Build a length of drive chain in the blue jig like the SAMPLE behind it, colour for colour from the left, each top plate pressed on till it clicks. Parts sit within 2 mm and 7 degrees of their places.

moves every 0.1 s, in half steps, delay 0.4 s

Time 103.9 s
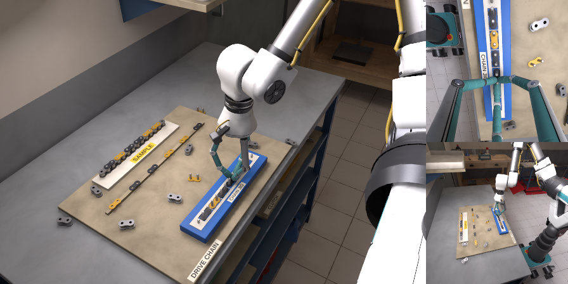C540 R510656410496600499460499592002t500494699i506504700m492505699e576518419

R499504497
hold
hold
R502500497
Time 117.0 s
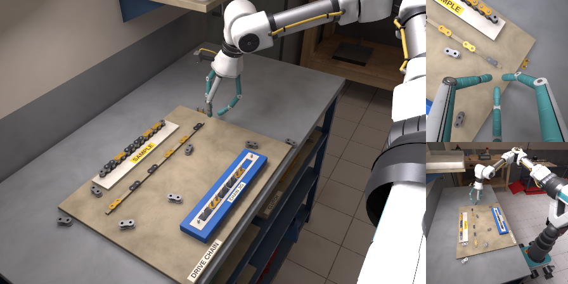C540 R498652473474596509552506585024t500482699i516509700m484509700e605563445

R486538551493532514500
R492526533496522509500
R496514517498512506500
hold
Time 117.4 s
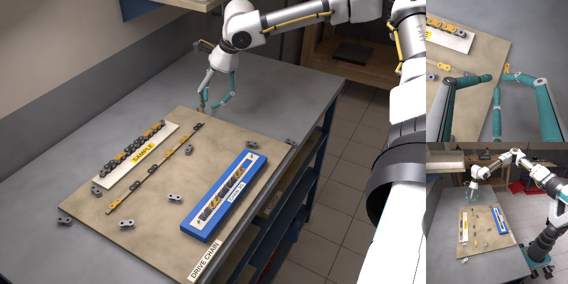C540 R493656487468594511569515571024t500482699i516509700m484509700e601564446

hold
hold
hold
hold
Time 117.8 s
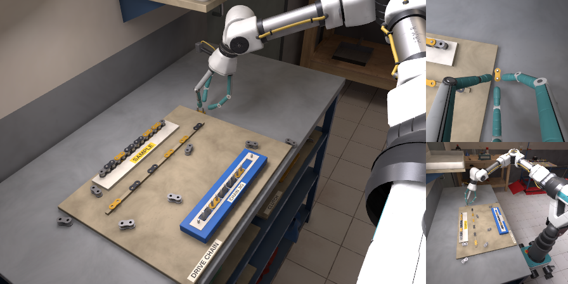C540 R492660493464593513576521562024t500482699i516509700m484509700e599566447

hold
R501496496
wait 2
R498506496500502500500t500504501i496497500m505497500
R495516497500504500500
R492522497t500504500i496498500m505497499
R494522498t500506500i495498500m505497500
R497516498t500506500i496498500m505497500
R498512499t500505500i496497500
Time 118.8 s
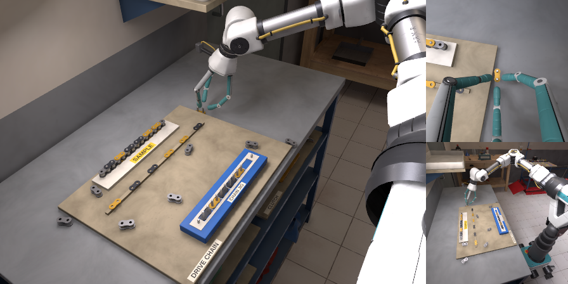C540 R491660493464592513576521561022t500482699i515509699m485509700e599566447

Rt500506500i496497500m505497500
R499500497t500506500i495497500m501500500
Rt500504498i495498498m505497498
Rm505497497
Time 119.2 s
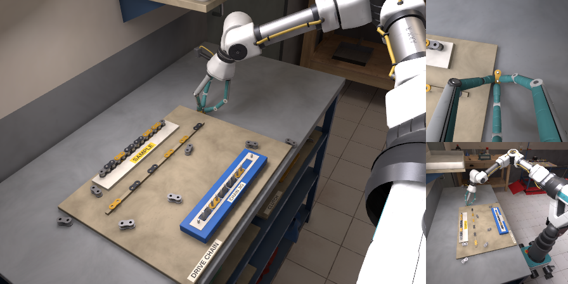C540 R490664493464593513577521560008t500490700i509506700m492505700e596566448

Ri495497497
Rm504498498
hold
hold
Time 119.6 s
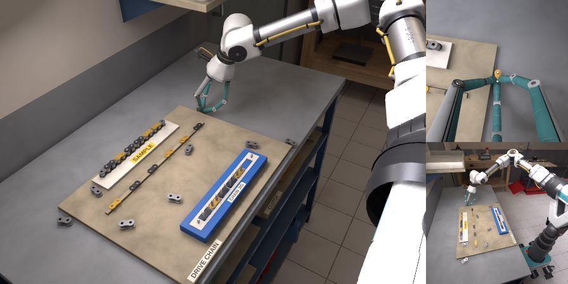C540 R490665493464592513577521560003t500493700i508505700m494504700e596566448

R501486496
R501470496
R504444491500494500500
R508424481499486497500
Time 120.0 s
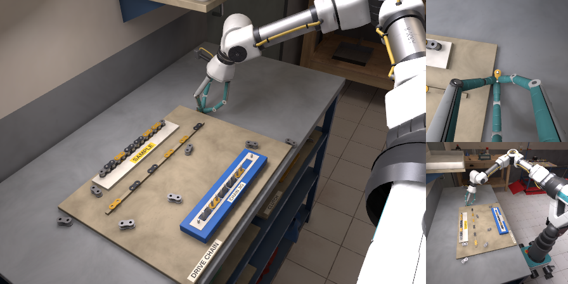C540 R490665493464592513577521560003t500492699i508504700m494503699e596566448

R517422465499476494500
R522434450501468491500
R527456436501462491500
R532476430501458491500
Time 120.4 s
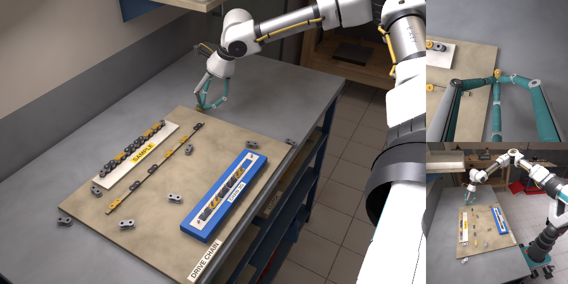C540 R490660492464592513576521561003t500493699i508504700m494503699e597565447

R533488428500456493500
R533494428500456493500
R533496428500456493500e531522497
R533498428499456494500e531526497
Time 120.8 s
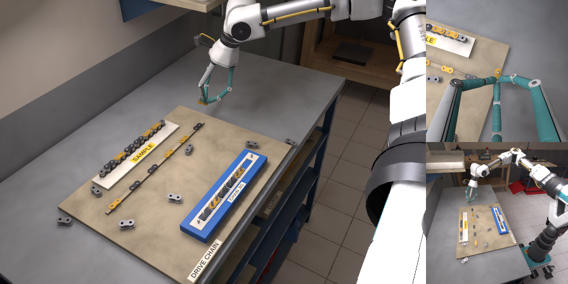C540 R494651485466594507566518573003t500493699i508504700m494503699e602564446

R533498428499458494500e531528497
R534498426498458496500m505499499
R533496428498456496500
R533496428497456498500
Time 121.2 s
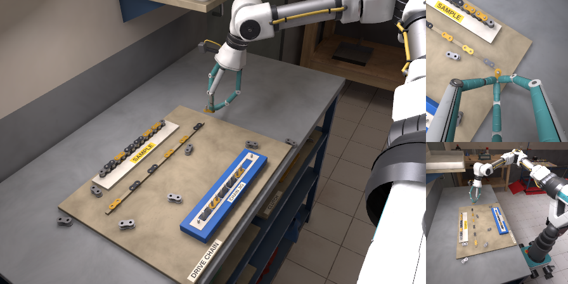C540 R499651473469595500547515587003t500493699i508504700m494503699e608566445

R533498428497456498500
R534498426497456498500
R531496427497456501500
R533496428497458501500
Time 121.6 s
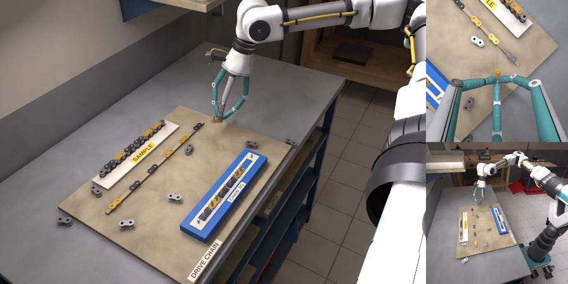C540 R505651462472596492525515596003t500493699i508505700m494503699e613570444

R533498428496458502500
R533498428496458502500
R533498428495456504500
R533498428495456504500
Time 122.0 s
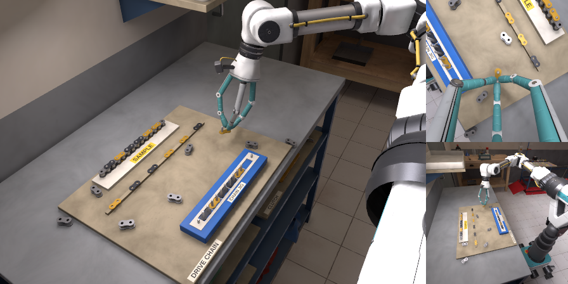C540 R510651450475596484502516599003t500493699i508505700m494503699e617573443

R533498428494456505500
R529498433494458505500
R524500444494464505500
R518500459497472505500
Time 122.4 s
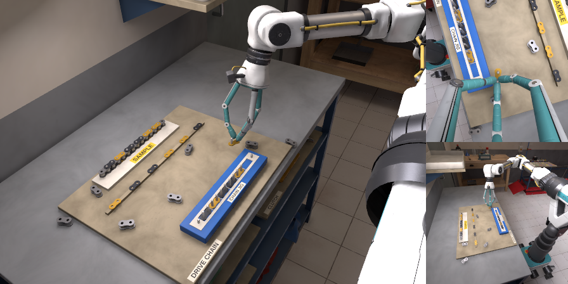C540 R515651438478595477478518596003t500493699i508505700m494503699e622578442

R510500475498482503500
hold
R502498494
hold
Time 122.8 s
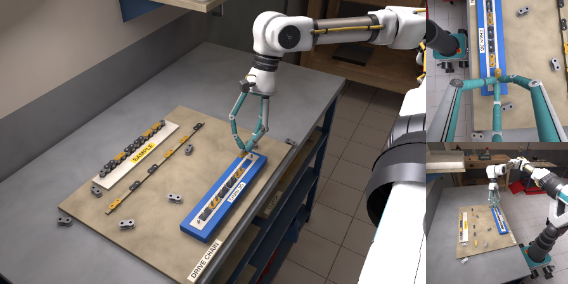C540 R520651428481593470458520588003t500493699i508505700m494503699e625582441

hold
R501496496504498498500
R499498494511496495500
R498504492518494491500
R497512491524492487500
